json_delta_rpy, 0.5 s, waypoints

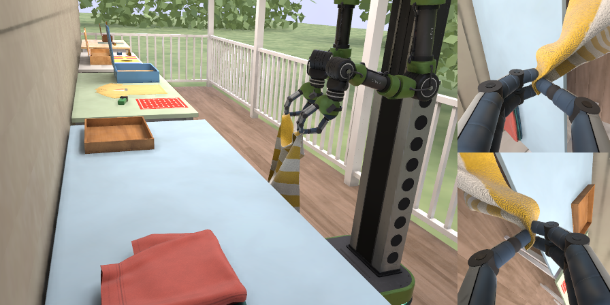R 402 -37 219, 67 -23 -71, 67 -22 71, 0, tips 0 -11 144, 12 3 146, -12 3 146. L 465 196 218, 68 -19 -71, -68 19 -71, 0, tips 0 10 144, 12 -3 146, -12 -1 145. Base. Camera 1130 1373 598, -30 -89 -34, -95 31 4

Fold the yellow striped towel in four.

{"right": {"position": {"x": -0.2, "y": 0.1, "z": 0.2}, "rotation": {"roll": 0.0, "pitch": 0.0, "yaw": 0.1}, "thumb": {"thumb_x": 0.0, "thumb_y": 32.1, "thumb_z": -21.1}, "index": {"index_x": 0.0, "index_y": -24.9, "index_z": -15.5}, "middle": {"middle_x": 0.0, "middle_y": -25.6, "middle_z": -15.7}}, "left": {"position": {"x": -0.2, "y": 0.1, "z": 0.2}, "rotation": {"roll": 0.0, "pitch": 0.0, "yaw": 0.1}, "thumb": {"thumb_x": 0.0, "thumb_y": -30.2, "thumb_z": -19.5}, "index": {"index_x": 0.0, "index_y": 24.4, "index_z": -14.9}, "middle": {"middle_x": 0.0, "middle_y": 23.5, "middle_z": -14.8}}}
